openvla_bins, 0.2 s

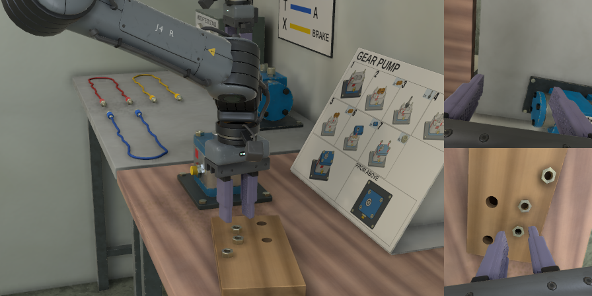R 24 104 1109, 0 95 30, -90 13 -42, 31. L 39 -226 1634, 0 95 31, -29 -29 91, 94. Base. Camera 500, 0 -95 -31

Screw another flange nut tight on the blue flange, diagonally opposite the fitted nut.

128 134 130 128 129 128 73 128 128 128 128 128 128 255 128 128 128
